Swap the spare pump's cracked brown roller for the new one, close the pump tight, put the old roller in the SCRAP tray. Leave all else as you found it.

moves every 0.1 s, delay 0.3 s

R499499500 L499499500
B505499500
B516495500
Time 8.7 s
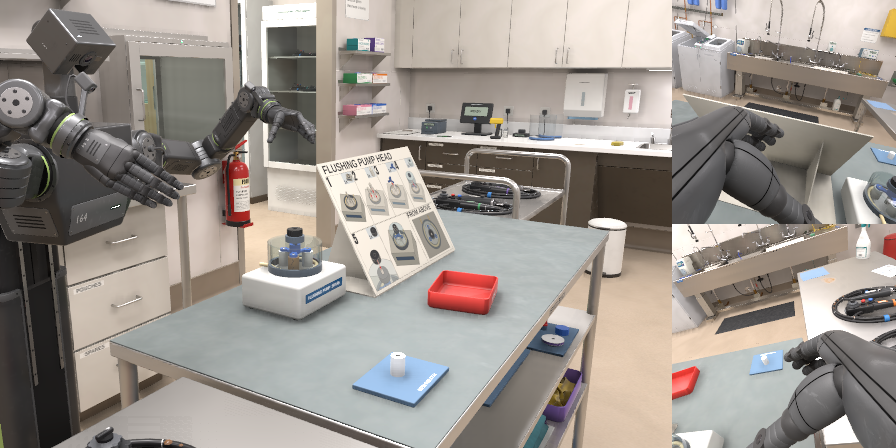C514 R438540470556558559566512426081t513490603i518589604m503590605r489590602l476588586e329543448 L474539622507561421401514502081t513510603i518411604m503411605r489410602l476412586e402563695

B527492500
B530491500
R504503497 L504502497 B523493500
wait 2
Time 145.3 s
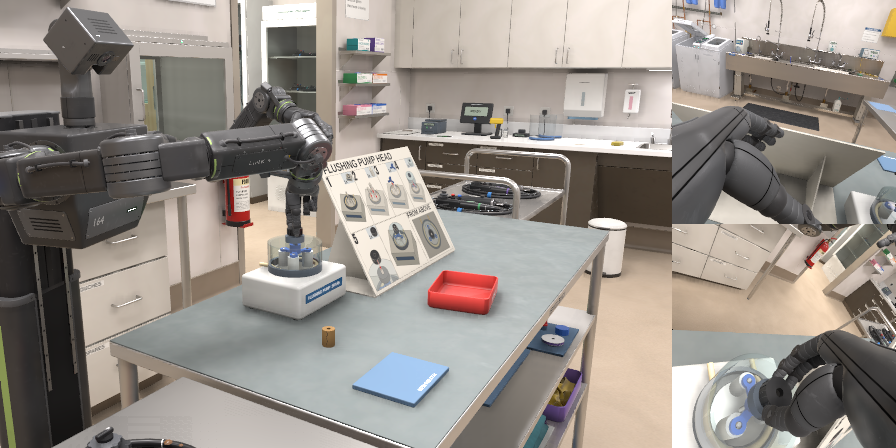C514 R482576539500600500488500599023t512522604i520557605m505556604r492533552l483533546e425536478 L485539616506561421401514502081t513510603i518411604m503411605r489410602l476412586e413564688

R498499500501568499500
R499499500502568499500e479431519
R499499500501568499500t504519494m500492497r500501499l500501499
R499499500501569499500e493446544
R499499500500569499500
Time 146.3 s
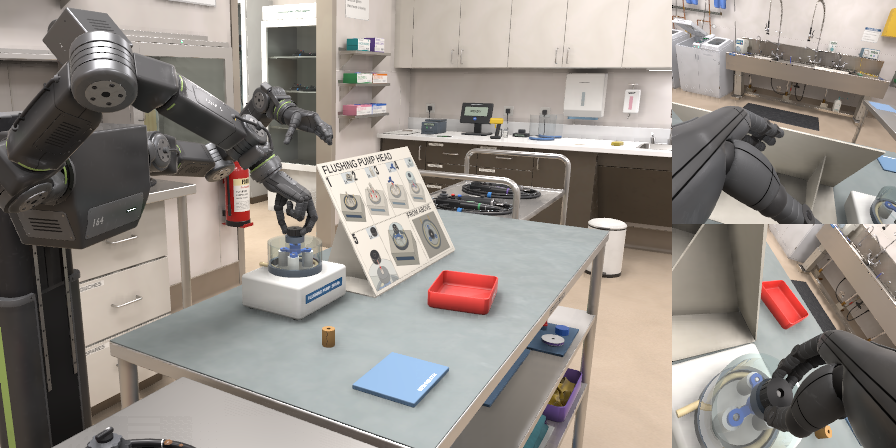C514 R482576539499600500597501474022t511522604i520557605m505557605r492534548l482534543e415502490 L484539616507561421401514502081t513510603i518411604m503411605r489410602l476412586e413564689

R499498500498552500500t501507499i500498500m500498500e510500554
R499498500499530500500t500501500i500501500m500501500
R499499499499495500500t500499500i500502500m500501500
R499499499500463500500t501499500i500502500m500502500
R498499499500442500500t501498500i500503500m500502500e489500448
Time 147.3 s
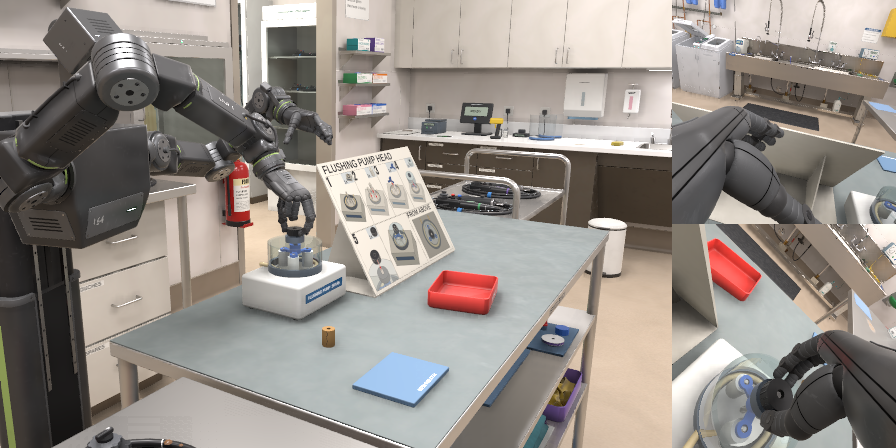C514 R482576539499600499590501455033t511516604i520562605m505561605r492535548l482535544e418502497 L484539616507561421401514502081t513510603i518411604m503411605r489410602l476412586e413563689

R499498499501429499500i500501500r500500503l500500501
R500499498502430499500r500500502l501499503
R501499498502430499500
R500500498502429500500t500503500i500498500m500498500
R499499499502428500500t500508500i500492500m500492500e527543520
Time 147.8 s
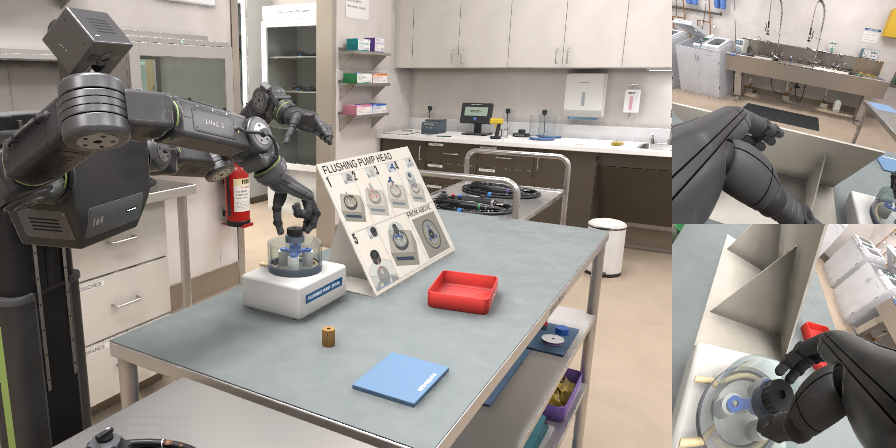C514 R482575540499600498584502555041t512512604i520566605m505566605r492534554l482534548e414516473 L484539616507561421401514502081t513510603i518411604m503411605r489410602l476412586e413564688

R498500500503430501500t500512500i500488500m500488500e530525535
R498499501503449500500t500504500i500498500m500499500
R498499501503472500500t501509498i499496499m500497499r500501498l500500499
Rt501515495i499494498m500496497r500500497l500500498
Rt501518494i499493498m500493497
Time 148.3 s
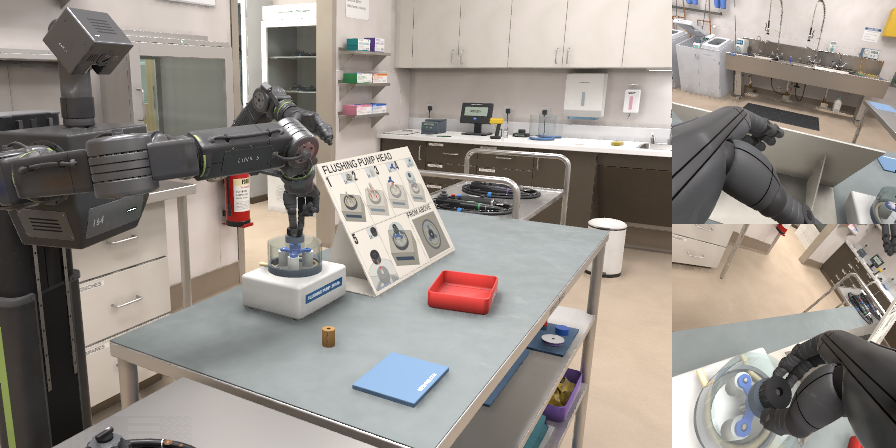C514 R482576539500600498498502600025t512520605i520559606m505558605r492533555l482533550e422536474 L485539616507561421401514502081t513510603i518411604m503411605r489410602l476412586e413564688

R498499500500499501500t501518495i499491498m500492498r500500498l501500498
Rm500492498r500500498l501500498
Rr500500498
Rr499500498l500500498
R498499499500510500500r499500498l500500498
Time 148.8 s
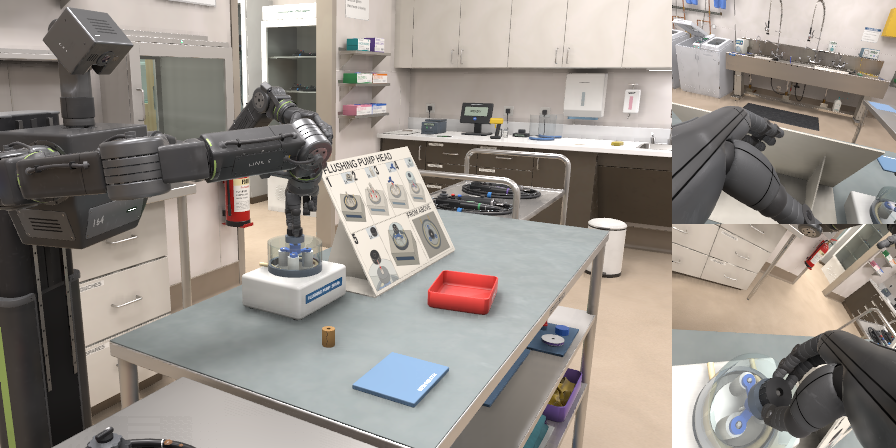C514 R482576539500600500482500598023t514522604i520558605m505557604r492534552l483533548e425537479 L484539616506561421401514502081t513510603i518411604m503411605r489410602l476412586e413564688

R498499499499532499500e484486479
R498499499499552499500r500501498l500501498
R498499499500564499500e471463474
R499499500501567499500
R499499500502568499500e476437507
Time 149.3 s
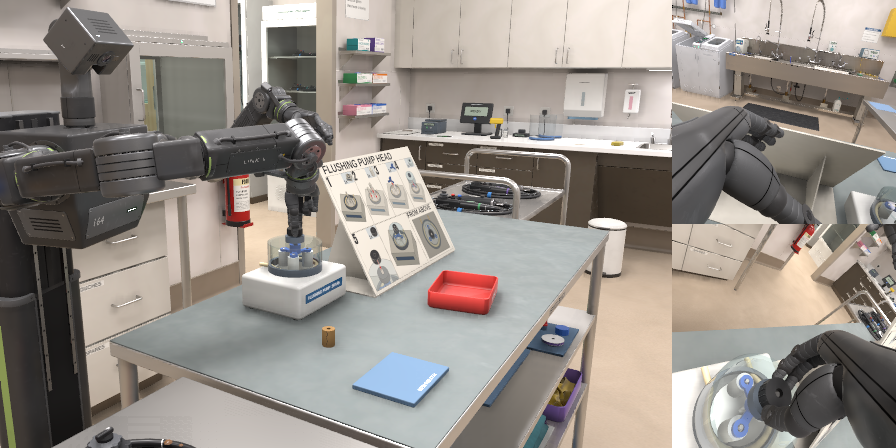C514 R482576539500600499503501600023t513521604i520557605m505557604r492533550l482533545e424536477 L485539616506561421401514502081t513510603i518411604m503411605r489410602l476412586e413564688

R498499500502568499500r500501499l500501499
R498499500501568499500e489438540
R499499500500569499500
R499499499500570499500t505518494r500501499e508471550
R500499499499570498500e518493543
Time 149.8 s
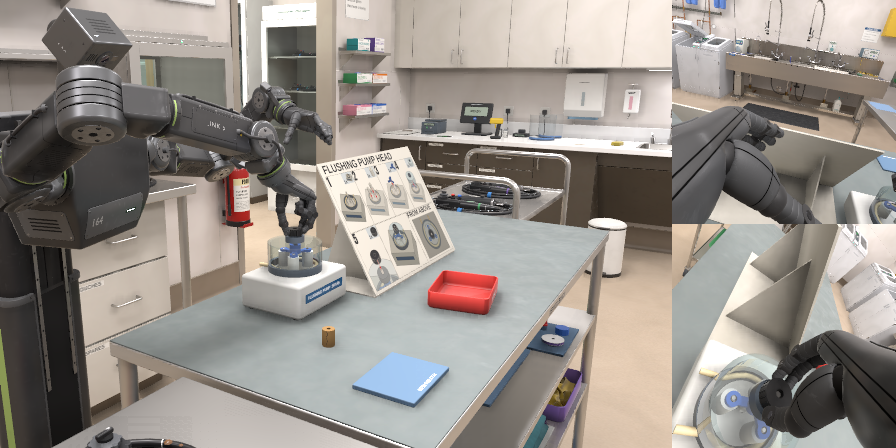C514 R482576539499600499585501553023t512521604i520557605m505557604r492535548l482534543e413514473 L484539616506561421401514502081t513510603i518411604m503411605r489410602l476412586e413564689

R500499499499570499500
R500499499499569499500e523504553
R499499500499569500500e519502561
R499499500498561500500t502511498i499496499m500497499e514501560
R499499500498543500500t500502500i500501500m500501500e508500547
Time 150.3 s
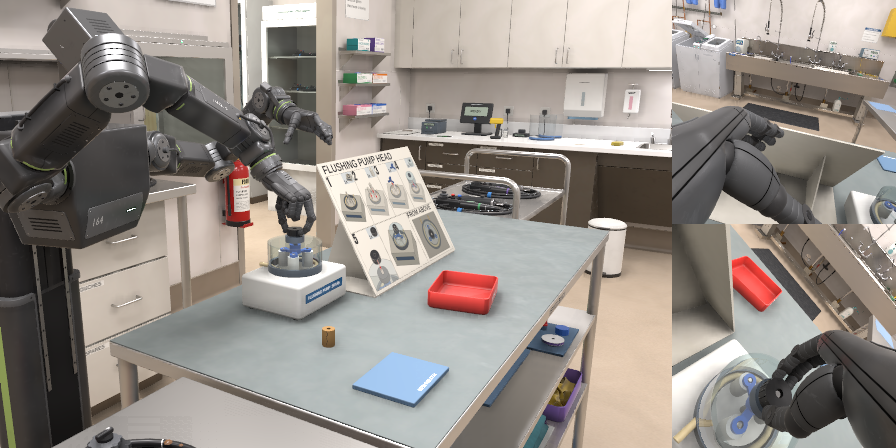C514 R482576539499600501589501455023t513521604i520557605m505557604r492536547l482535543e416502492 L484539616507561421401514502081t513510603i518411604m503411605r489410602l476412586e413564689

R499499500499513500500t500499500m500501500
R499499499500478500500t501499500i500502500m500502500e495497485
R498499499500451500500t501499500i500503500m500502500
R497500499500436500500t501498500i500503500m500503500e490509436
R497499500500431500500t500494499i500507500m500506500r500499502l500499502e492523425
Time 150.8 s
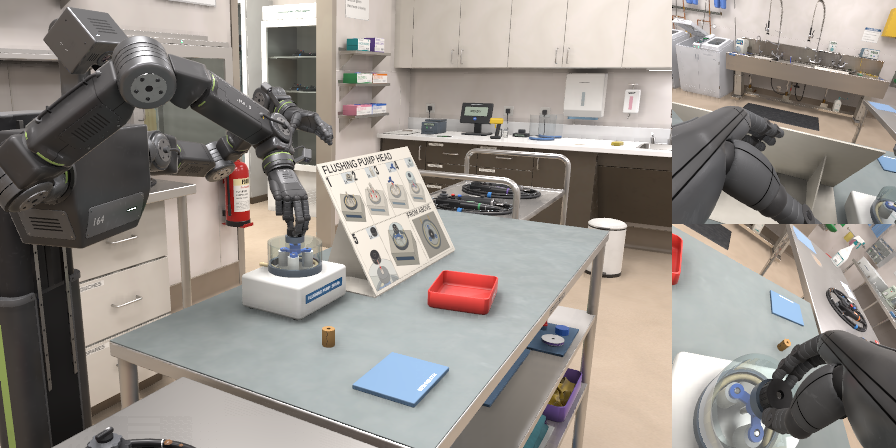C514 R482576539500600500547500412026t511519604i520557605m505558605r492536547l482535543e420502512 L485539616506561421401514502081t513510603i518411604m503411605r489410602l476412586e413563689

R498499500500429500500t500494500m500506501r500498505l500499504
R499499499501429500500t500496500r500500504
R499499499501429499500r500499503e488533447
R499499499501429499500r500500502l501499503
R500498498502430499500
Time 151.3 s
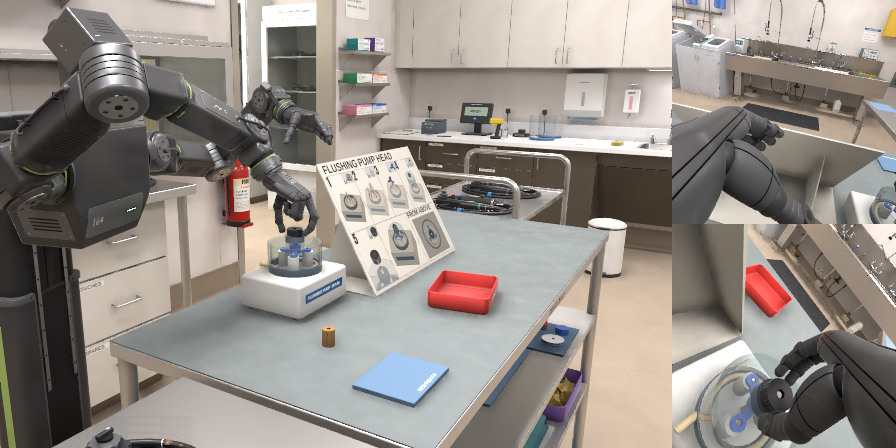C514 R482576539499600499599501485039t513513604i520565605m505565605r492534550l482534545e417506487 L484539616507561421401514502081t513510603i518411604m503411605r489410602l476412586e413564689

R500498498502430499500r500500502
R501499498502429499500l500500501
R500500498502429500500t500505500i500495500m500494499r500500503l500500501e524548511
R499500499503428501500t500511500i500490500m500489499l500500501e530535529
R498499501503438501500t500504500i500496501m500496500e527518535
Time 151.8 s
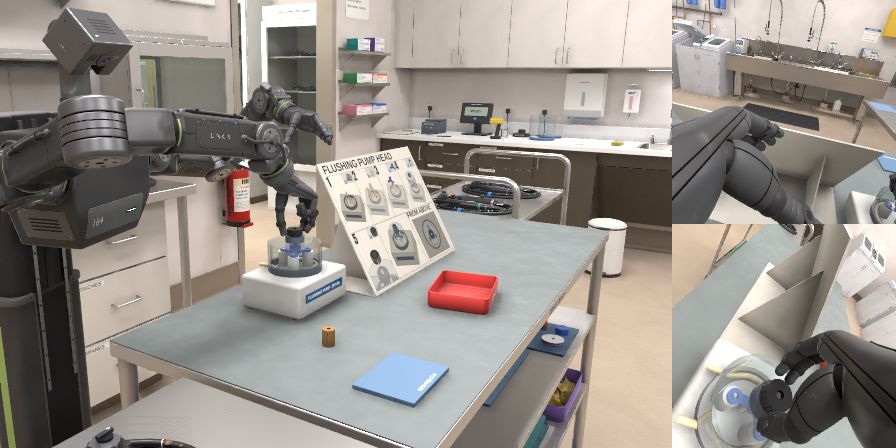C514 R482575539499600498564502577040t513512604i520565605m505566606r492534553l482533549e415523470 L484539616507561421401514502081t513510603i518411604m503411605r489410602l476412586e413564689

R497498502503460500500t500507499i500498500m500498499r500500499
Rt501510498i499496499m500497499r500500497l500500498
R497499499t501517495i499493498m500493497
Rr500500498l501500498
Rt502518495i499491498m500492498r500500498l501501498
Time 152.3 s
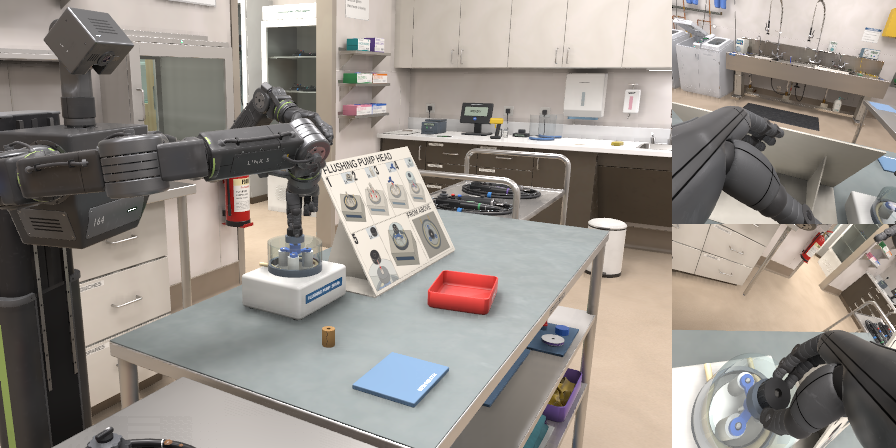C514 R482576539501600500484500599027t513519604i520559605m505559605r492534555l482533550e425536478 L485539616506561421401514502081t513510603i518411604m503411605r489410602l476412586e413564688

R498499500500502500500r500500498
R498499500500520500500m500492498r500500498l500500498
R498499499499542500500r499500498l500500498e480483475
R498499499500560500500
R498499499501567500500r500500498l500500498e471456480
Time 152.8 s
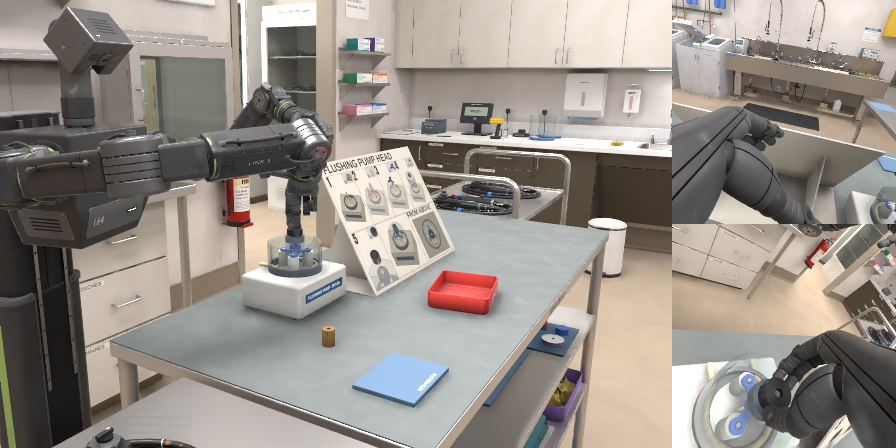C514 R482576539500600500488500599023t512521604i520557605m505556604r492534551l483533546e425536478 L485539616506561421401514502081t513510603i518411604m503411605r489410602l476412586e413564688

R498499500501567499500
R498499500501566499500
R498500500501566499500i499493498r500501498l500501499
R498500500501568499500e493446543
R498499500500569499500
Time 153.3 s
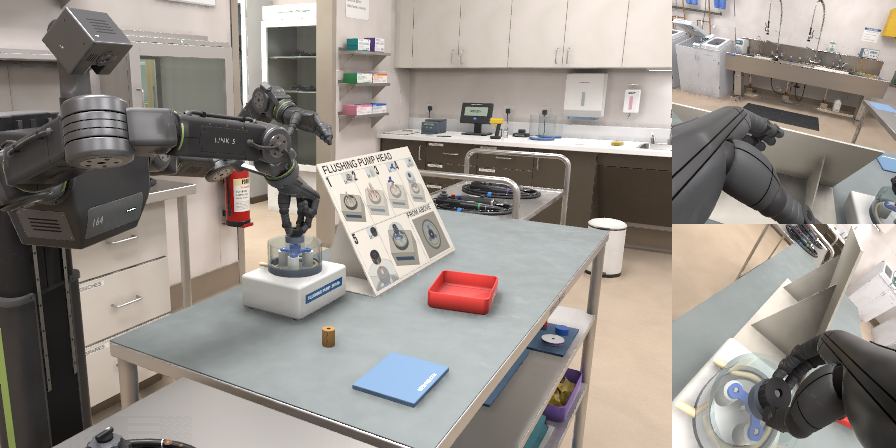C514 R482576539499600498565502576023t512521604i520557605m505556604r492534549l482533544e416523471 L484539616506561421401514502081t513510603i518411604m503411605r489410602l476412586e413564688

R499499500500570498500t505518495r499501499l500501500e512479548
R500499500499570498500e521498543
R500499500499569499500e524503548
R500500500499569499500e521502558
R500500500498568500500t504515496i499494499m500493498r500501500e517501564
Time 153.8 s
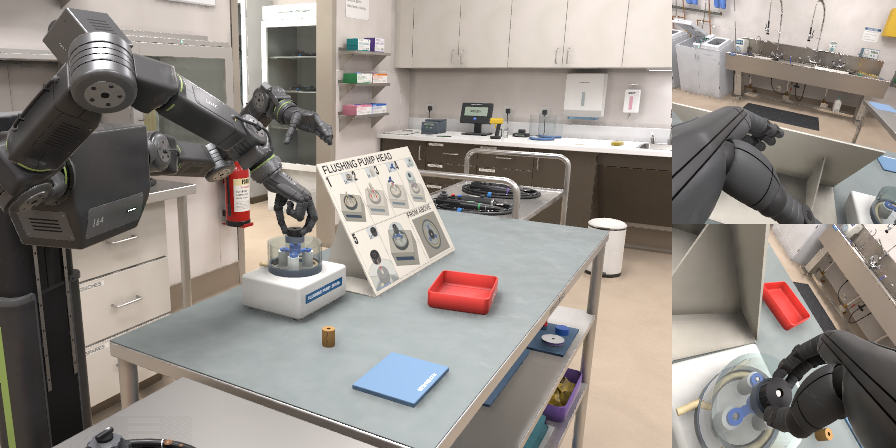C514 R482576539499600500599502486023t511522604i520557605m505557605r492535547l482535543e413502486 L484539616506561421401514502081t513510603i518411604m503411605r489410602l476412586e413564689

R499499500498554500500t502507498i500498499m500498499e511501555
R499499500499533500500t499500500i500501500m500501500r500499500
R499500500499499500500t500499500i500501500m500501500r500499500
R499499499500466500500t501498500i500502500m500501500
R499499499500443500500t501498500i500503500m500502500e489498451
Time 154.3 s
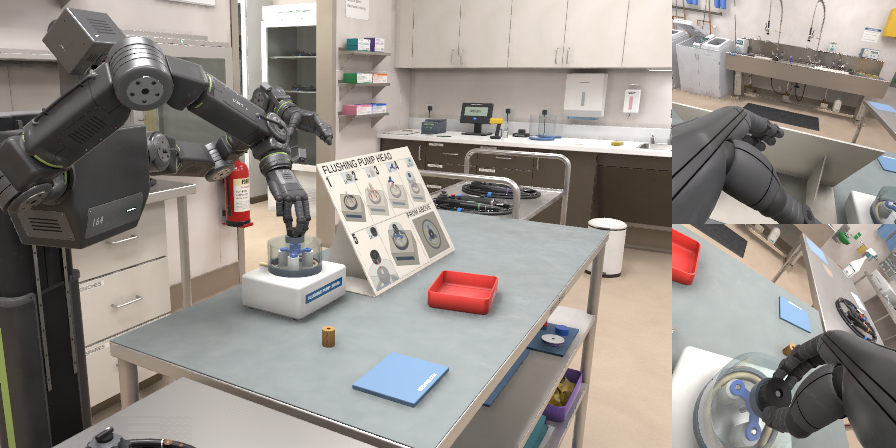C514 R482576539499600500546501411025t511520604i520558605m505558605r491536547l482535543e421503511 L484539616506561421401514502081t513510603i518411604m503411605r489410602l476412586e413563689

R498499499500433500500t501496500i500505500m500505500e491515430
R498499499500430499500t500494500i500506500m500507500r500498502l500500502
R498499499501430499500t501495500r500499505l500498504
R499499499501429499500l500499503
R498499499501429499500r500500503l501498503
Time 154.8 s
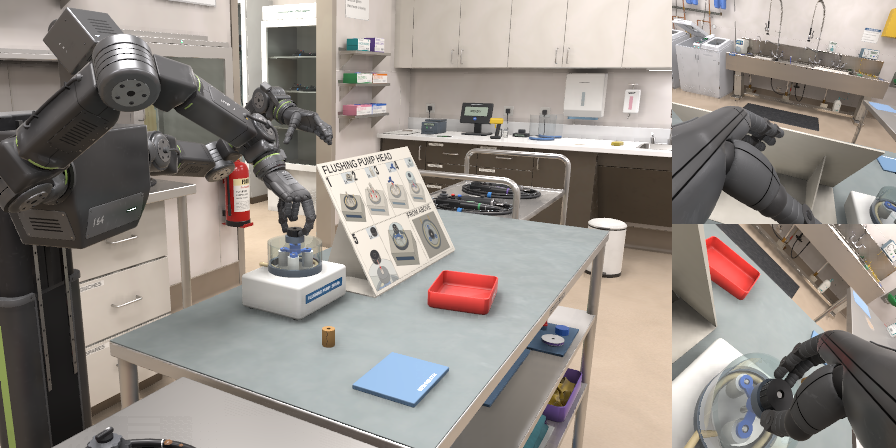C514 R482576539498600499589501454033t512517604i520562605m505561605r491535547l482535543e418502498 L484539616507561421401514502081t513510603i518411604m503411605r489410602l476412586e413564689

R499499499501429499500r500500502l501499503
R500499498502430499500
R501499497502430499500r500500502
R501499497502429499500t500502500i500499500m500499500r500500502l500500501e521553501
R500499498502429500500t500508500i500493500m500494500r500500502
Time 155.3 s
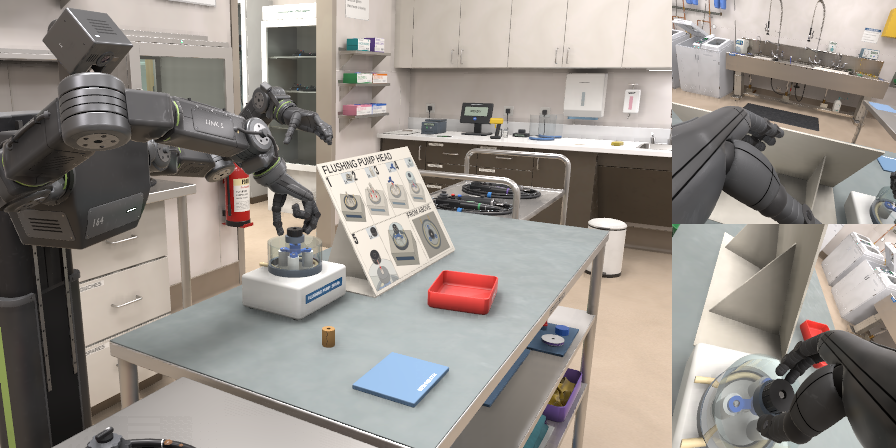C514 R482576540499600498585502553040t513513604i520566605m505566605r491534553l482533548e414516473 L484539616507561421401514502081t513510603i518411604m503411605r489410602l476412586e413564689

R499499500503430501500t500512500i500489500m500489500e530527534
R498499501503447501500t500506501i500494501m500494501
R498499501503469501500t500504499i500499500m500499500
R497499500501488500500t501510497i499498499m500499498r500500498l501501498e506500510
Rt501517494i499494498m500495497
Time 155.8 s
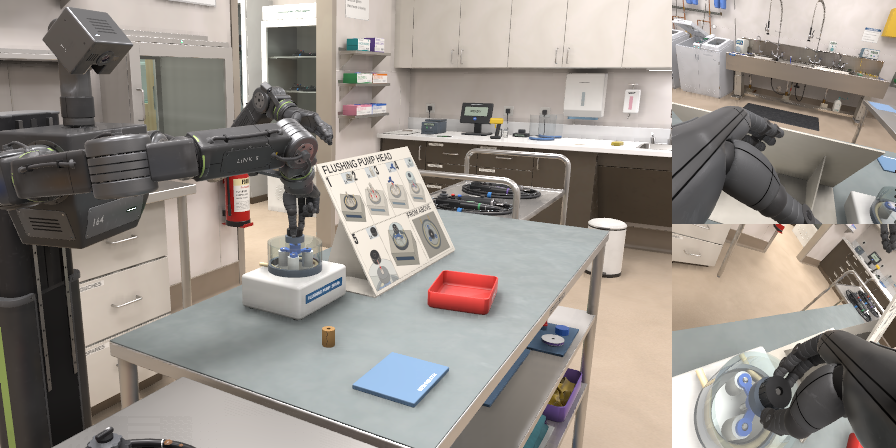C514 R482576539500600498499502600026t513521604i520559605m505559605r491534555l482532550e422536474 L484539616507561421401514502081t513510603i518411604m503411605r489410602l476412586e413564688

Rt501515495r500500497
Rt502517495i500490498m500492498l500500498
R498499501500508500500t502516496r500500498
R498499500500527500500r500500498l500500498
R498499499500546500500t502518495m500494498r500500498l500500498e479481474
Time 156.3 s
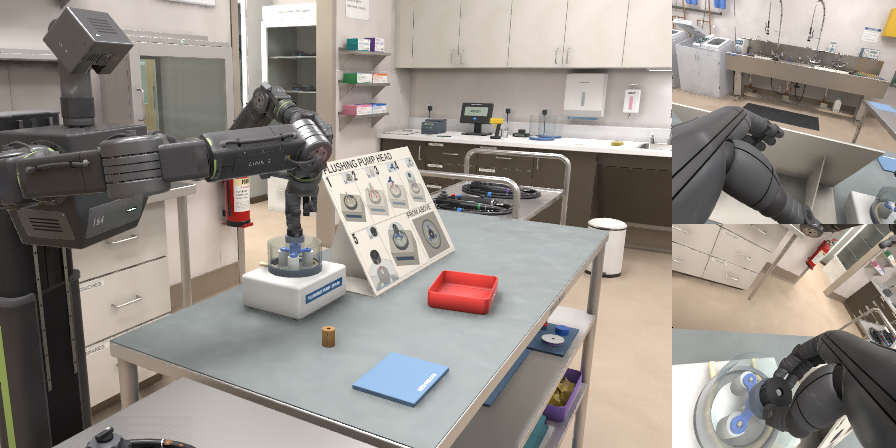C514 R482576539500600500482500598023t513522603i519559605m505558604r492534553l483533548e425537479 L484539616506561421401514502081t513510603i518411604m503411605r489410602l476412586e413564688

R498499499500558500500
R498499499501562500500i498493498r500500498l500501498
R498499500501562499500e477448498
R498499500501562499500
R498499500501562499500t504518495i499492498r500501498l500501499
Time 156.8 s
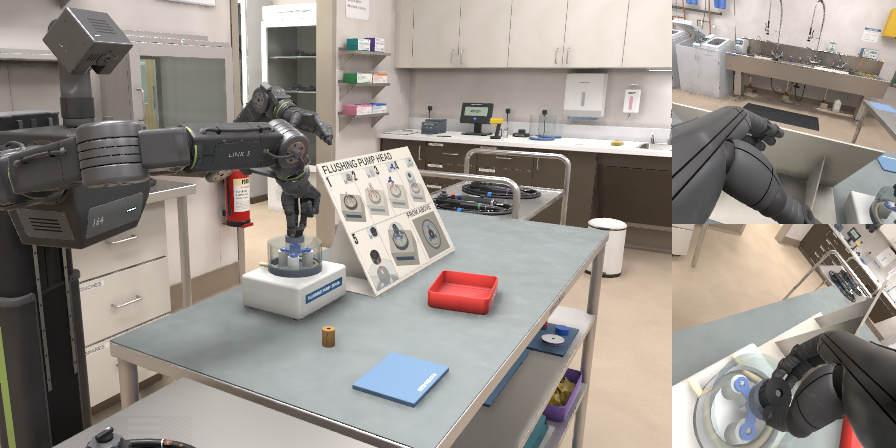C514 R482576539500600498534502594023t512522604i520557605m506557604r492533550l482533545e420531472 L484539616506561421401514502081t513510603i518411604m503411605r489410602l476412586e413564688

R499499500501563499500e493447540
R499499500500563499500
R500499500499562499500e508476545
R500499500499557498500e515494536
R500499499499552498500t507517495r500501500e519506529
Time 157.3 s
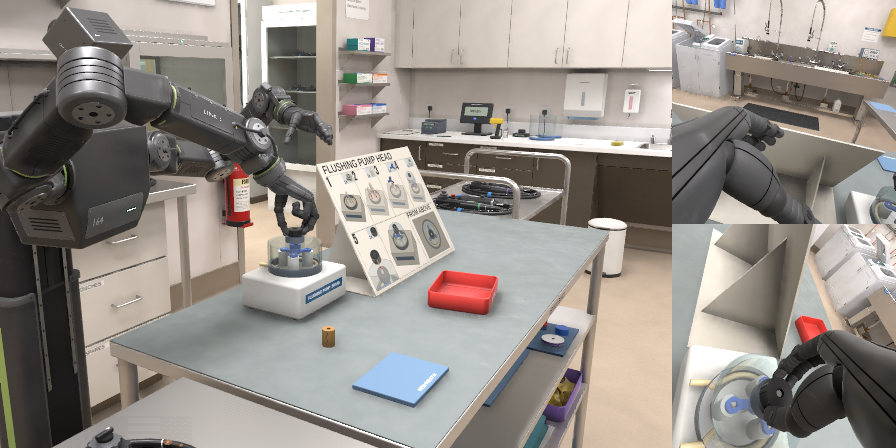C514 R482576539499600500595501530023t511522604i520557605m506557604r492534548l482535543e412508478 L484539616506561421401514502081t513510603i518411604m503411605r489410602l476412586e413564688

R500499499499549499500
R499499499499548500500t510518494m499492497e515500540
R499499500499547500500e512496547
R500499500499547500500t512518494m499493498r500501499
R499499499499547500500e509499549
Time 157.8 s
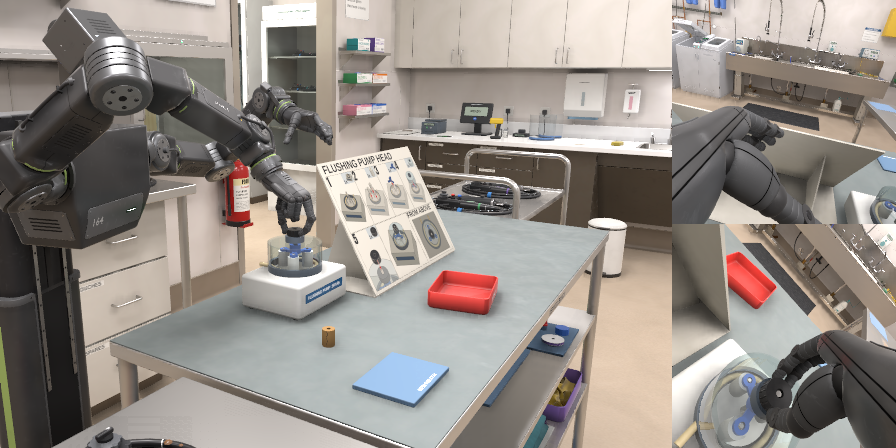C514 R482576539499600501588501453022t508522604i520557605m506557604r492535548l482535543e417504492 L484539616507561421401514502081t513510603i518411604m503411605r489410602l476412586e413564689

R499499499499542500500t512518495e504498549
R499499500499528500500
Rt514518495i498492498m500495498
hold
R500499499
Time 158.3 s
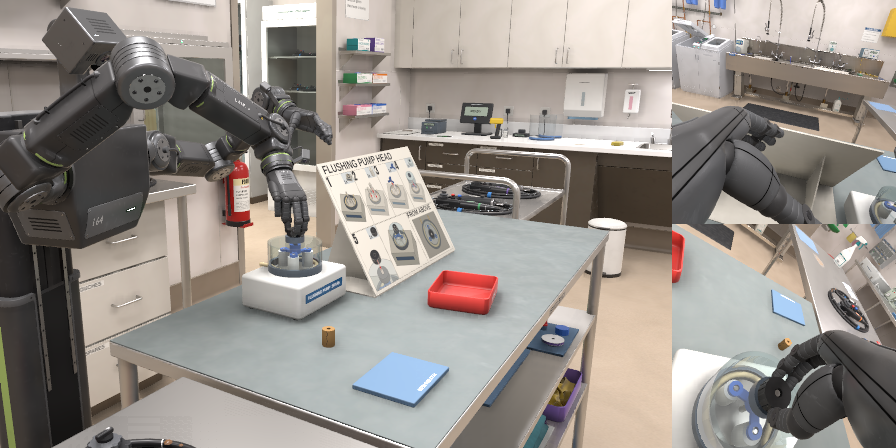C514 R482576539499600500542501409021t508523603i521557605m505556604r492536547l482535543e420502511 L484539616507561421401514502081t513510603i518411604m503411605r489410602l476412586e413563689

hold
Rt513515496i498492498
Rt506506499i499497499m500498499
R501499500500499500500t500499500i500501500m500501500
Rt500499500
R500498500t501498500i500502500m500502500
R499491500500499500500t502498500i500503500m500502500
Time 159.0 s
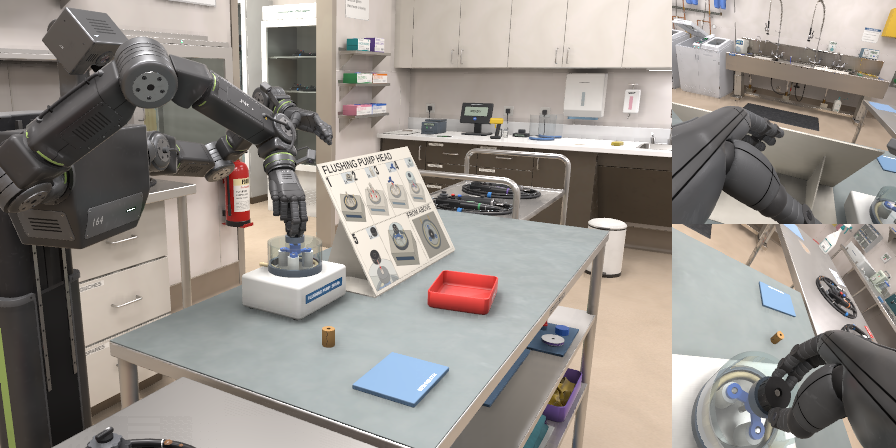C514 R482576539499600500535500406021t507523603i521558605m505556604r492536547l482535543e420502515 L484539616507561421401514502081t513510603i518411604m503411605r489410602l476412586e413564689

R499482499t502499500i500502500m500502500e492490504
R499476494501499498500t503495500i500503500m500505500r500499502l500499502e490487497
R500476488502499495500t504496500m500504500r500499503l500498503e490488486
R501486477504498493500t504497501i499502500m500502501r500497504l501498505
R503498467504497491500t503499501r500499505l500500503
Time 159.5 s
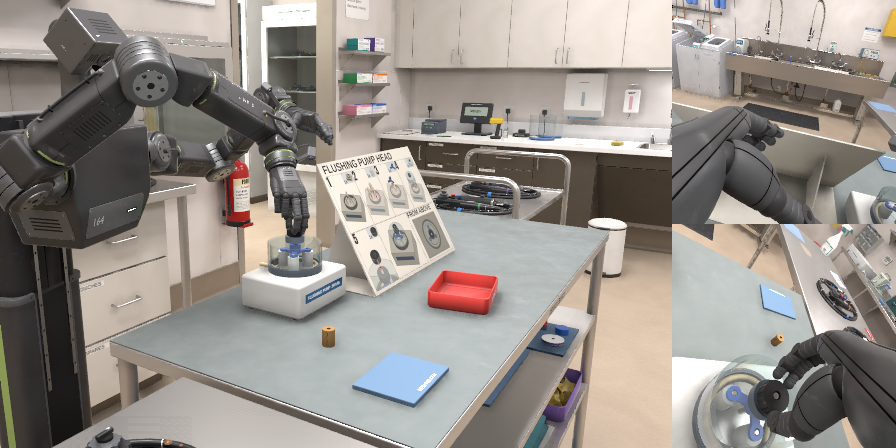C514 R482574539499600500537500407028t507520603i521561605m505559604r492536547l482535543e420501516 L485539616506561421401514502081t513510603i518411604m503411605r489410602l476412586e413564689

R505512456505497488500t502500501m500500501l500500503
R506521448507497485500r500500503e491506448
R506528443508496483500t501500500l501499502e492520433
R506533440509496483500r500500502l501500501e492535422
R507537439509496482500e490548419
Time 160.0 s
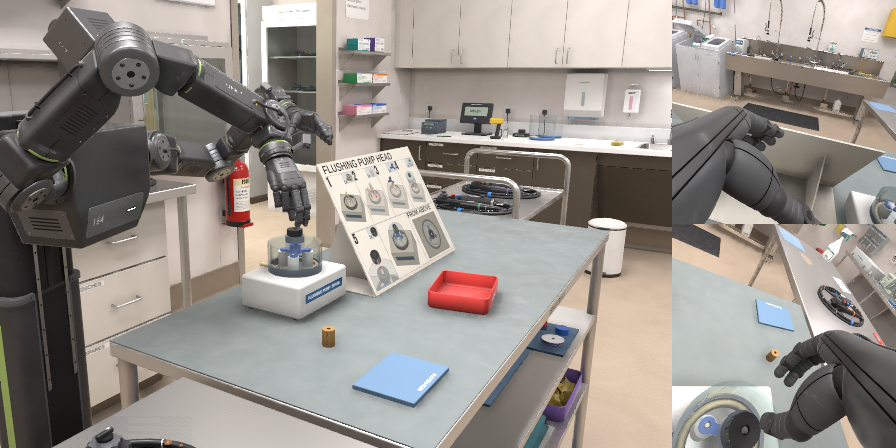C514 R484569529510599505539500408035t511516604i520563605m505563605r492534553l482534548e415497505 L484539616506561421401514502081t513510603i518411604m503411605r489410602l476412586e413564688

R507538440509496481500e484559420
R506538443508496482500e478566426
R505537445508496482500e473570436
R504533451507497484500e471565449
R503528458505497487500e473554463
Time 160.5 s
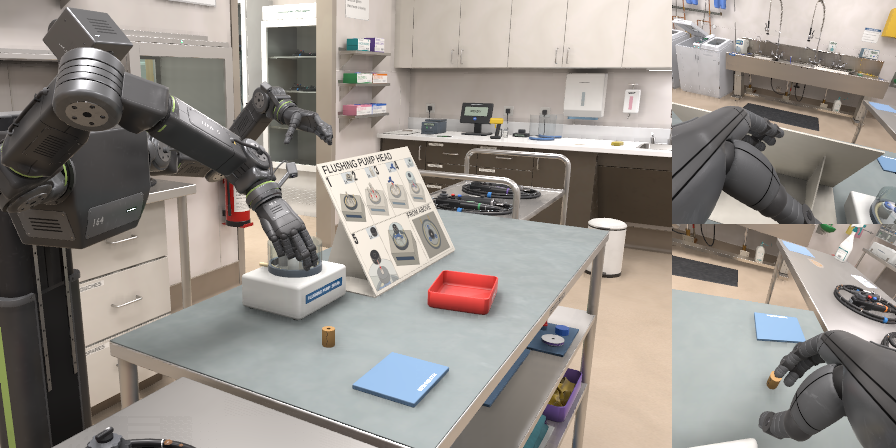C514 R489583505534592519545502411035t512516604i520563605m505563606r492534555l482533550e411511473 L484539616507561421401514502081t513510603i518411604m503411605r489410602l476412586e413564688

R502519471503498491500
hold
hold
hold
hold
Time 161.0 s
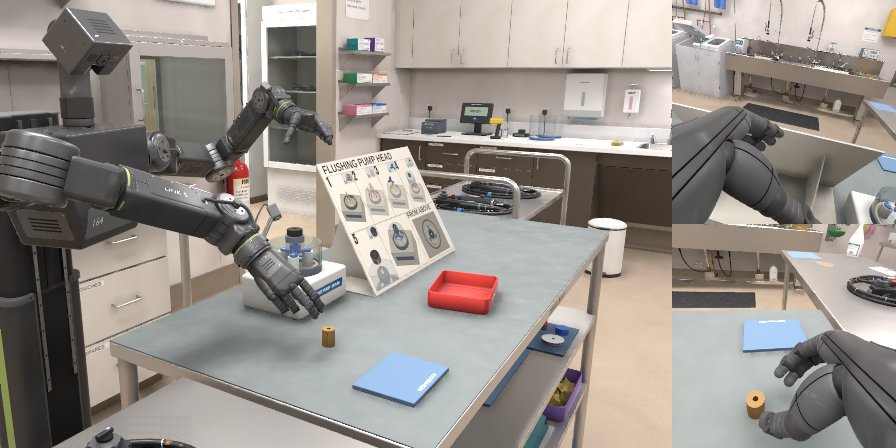C514 R492596486550581529550500413035t512516604i520563605m505563606r492534555l482533550e400535452 L484539616507561421401514502081t513510603i518411604m503411605r489410602l476412586e413564688

hold
R505507502500501499500
R510515505
R514521507e515520507
R514522508501501500500
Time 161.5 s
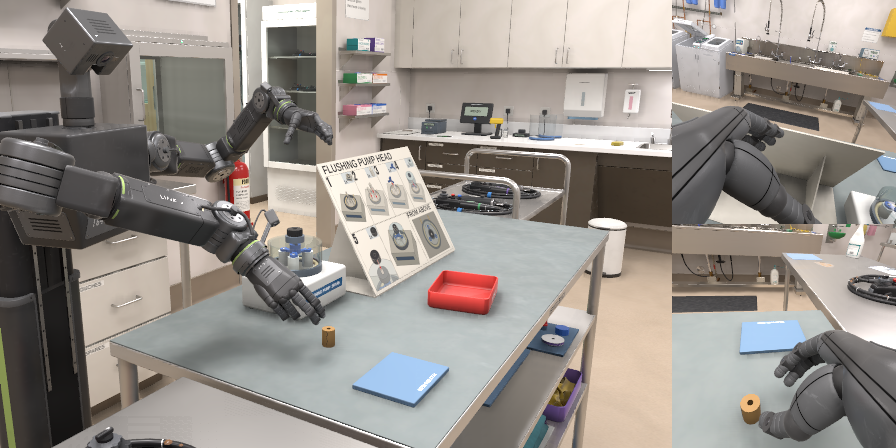C514 R492597485552580530550500413035t512516604i520563605m505563606r492534555l482533550e399537452 L484539616506561421401514502081t513510603i518411604m503411605r489410602l476412586e413564688

R511519507
R508514505t500503500i500498500m500497500
R505509503500500499500t500508500i500492500m500491500
Rt500512500i500489500m500487500
Rt500511500i500489500m500494499
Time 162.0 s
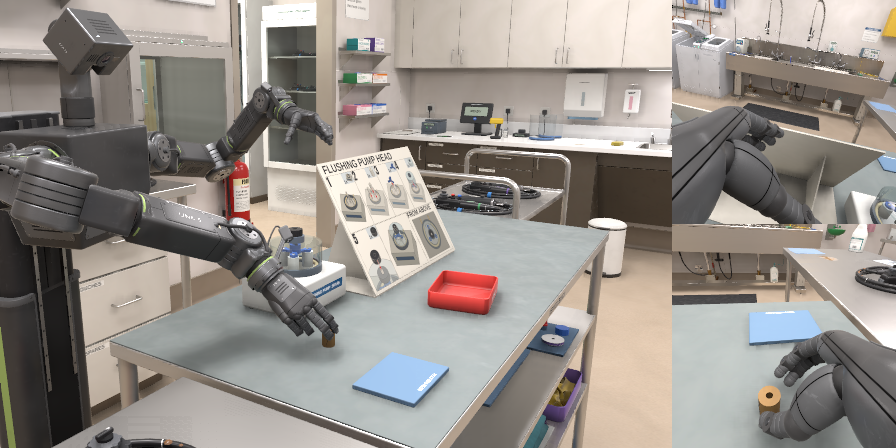C514 R498605488552580530549500413035t512516604i520563605m505563606r492534555l482533550e405543455 L485539616507561421401514502081t513510603i518411604m503411605r489410602l476412586e413564688

Rt500504500i500495500m500494499
Rt501502499i500499500m500497499
Rt501507498i499498499m500495499r500500499
Rt501512496i499496498m500494498r500500497l500500498
R499500500t501513496i499495498
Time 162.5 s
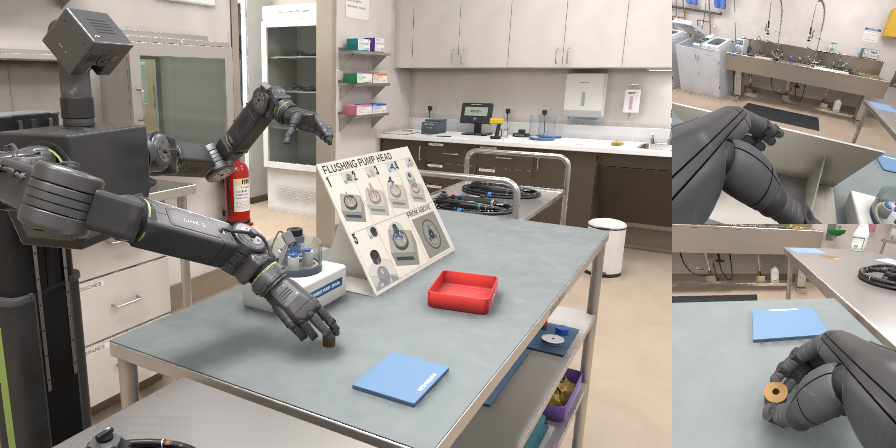C514 R499607489553580530549500413017t512523605i520554606m505553606r492534555l482533550e407545456 L484539616507561421401514502081t513510603i518411604m503411605r489410602l476412586e413564688

Rt501513496i499494498m500493497
Rr500500498l500500498
R499500500r500500498
Rt500512497r500500498l501500498
hold
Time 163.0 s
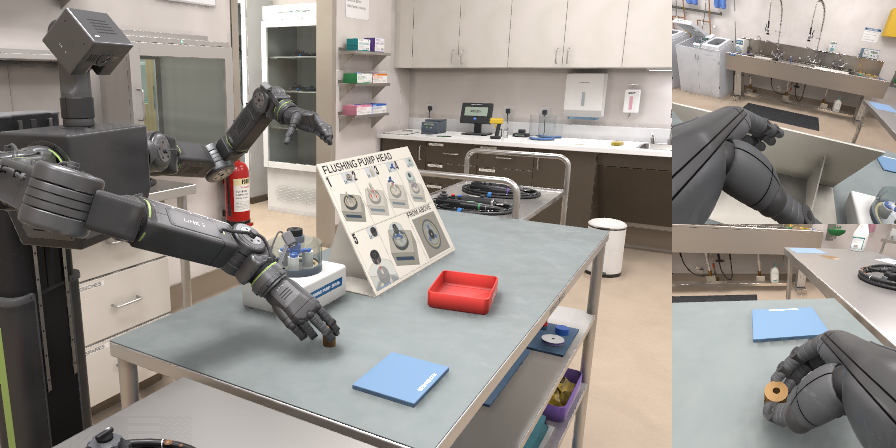C514 R499607489553580529549500413016t513525604i520554605m505552606r492534552l482533547e407545456 L484539616507561421401514502081t513510603i518411604m503411605r489410602l476412586e413564688

R499500500r500500498l500501498
hold
hold
R499491499r499501498l500501498
R500482496500499501500
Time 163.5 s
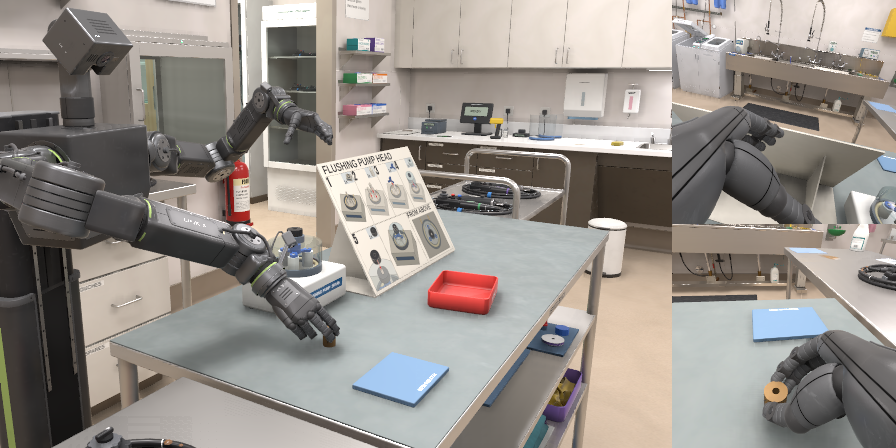C514 R499607489553580529549500413016t513524605i520553605m505552605r492534550l482534545e407545456 L484539616506561421401514502081t513510603i518411604m503411605r489410602l476412586e413564688

R502475488499497502500
R503472477498495503500
R505469465497493504500r500501500e485480492
R506468455497491504500e484479492
R508467448496490505500
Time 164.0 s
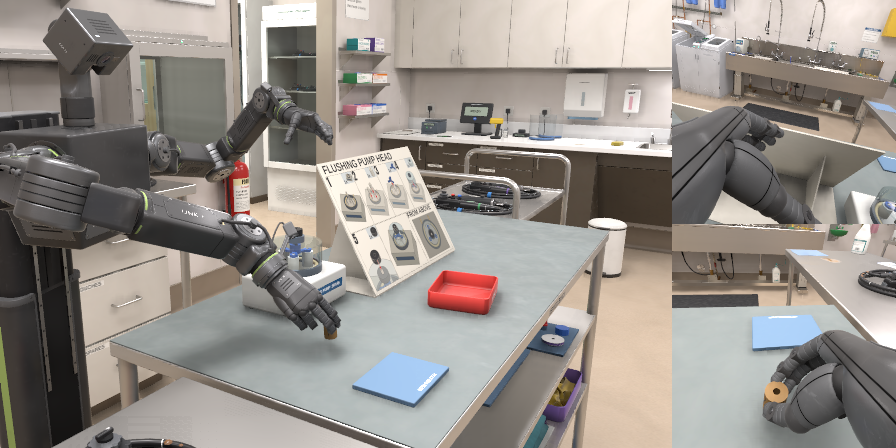C514 R500602487551581530551500414016t513524605i520553605m505552605r491535547l482535543e406543455 L484539616506561421401514502081t513510603i518411604m503411605r489410602l476412586e413564688

R509467444496490505500
R508470446496490505500
R507473451496491504500
R506478459497492503500
R504483468497494503500
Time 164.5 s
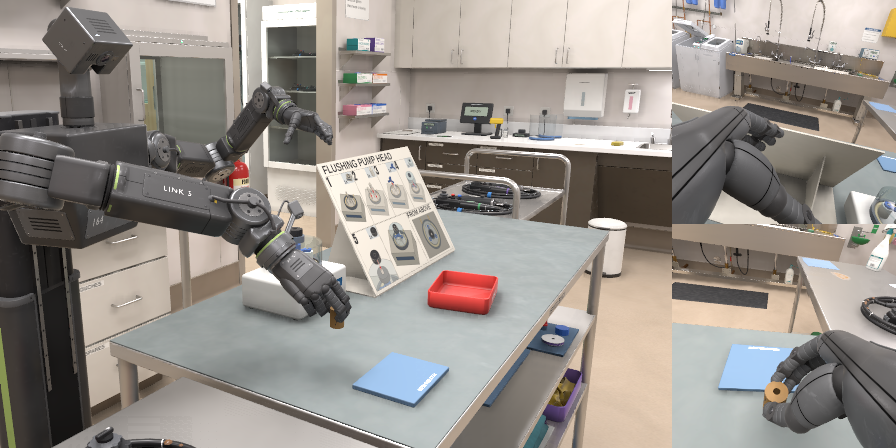C514 R503589467540586532562500421016t513524605i520553605m505552605r491535547l482535543e399535452 L484539616507561421401514502081t513510603i518411604m503411605r489410602l476412586e413564688

R502489480
hold
hold
hold
R499500500
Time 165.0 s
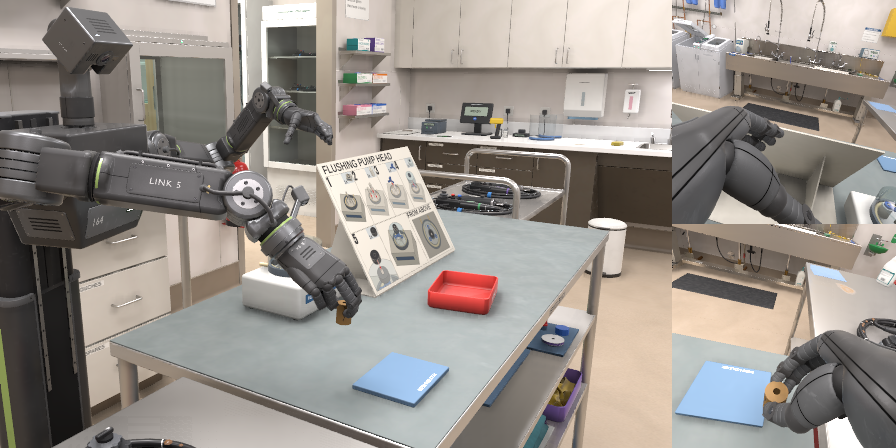C514 R506581452533589532569500428016t513524605i520553605m505552605r491535547l482535543e399534452 L484539616507561421401514502081t513510603i518411604m503411605r489410602l476412586e413564688

hold
B501503504
B505512514
B511525528
B516537542
Rt499513496m499494498r500501499 B519546553
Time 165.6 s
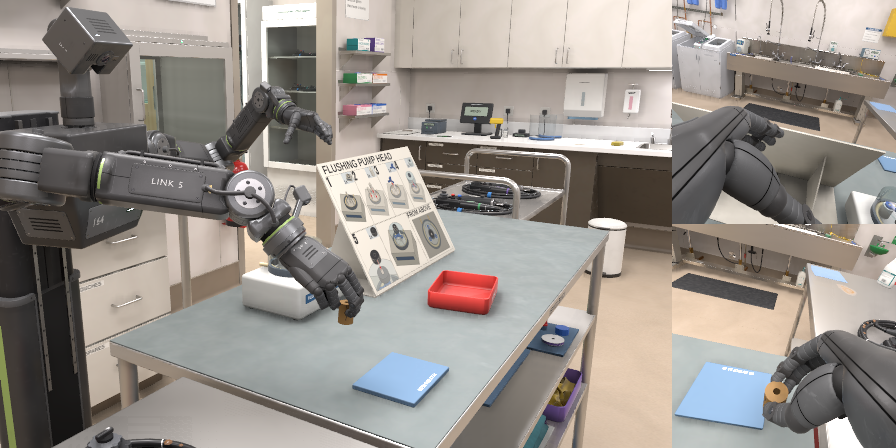C514 R507581453533589532570500428016t513524605i520553605m505552605r491535547l482535543e400534453 L484539617507561421401514502081t513510603i518411604m503411605r489410602l476412586e412564689

B521553561
B522556564
B521556564
B520552559
B518544551
